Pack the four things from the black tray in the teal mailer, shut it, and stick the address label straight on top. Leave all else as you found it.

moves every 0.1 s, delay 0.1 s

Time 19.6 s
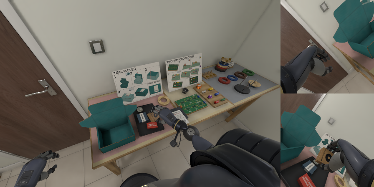C546 R524642336449570550452429551053t515513624i521581625m504581625r487582622l472590609e596616231 L403639274493591542514542410024t515473624i521434626m504434625r488433622l472431609e370557181

R505492493513498511500e452517472
R496491489510502509500e462509476
R484493487504507504500e475500478
R477497489497509498500
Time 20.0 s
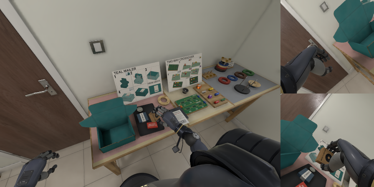C546 R522638332444557560462418543053t515513624i521581625m504581625r487582622l472590609e581620220 L403639274493591542514542410024t515473624i521434626m504434625r488433622l472431609e371557181

R474499492492510494500
R475496496493509494500
R482496496495507496500
R488499496495505497500e552483560
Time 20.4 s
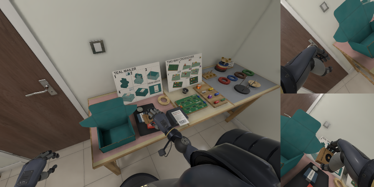C546 R513637330455565561462424554053t515513624i521581625m504581625r487582622l472590609e593617226 L403640274493591542514542411024t515473624i521434626m504434625r488433622l472431609e371557182

R490502496494505496500e527491548
R488501496494505495500
R480500495493506494500
R465503493488508492500
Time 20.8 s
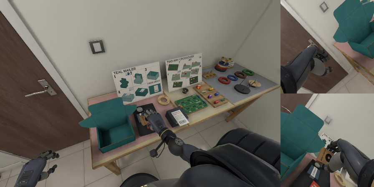C546 R508638328464573558463432563053t515513624i521581625m504581625r487582622l472590609e606613245 L403639274493591542514542410024t515473624i521434626m504434625r488433622l472431609e371557181

R452506492484508490500
R445509491482505490500
R443510490482503491500e426534520
R443510490482502492500e423525519
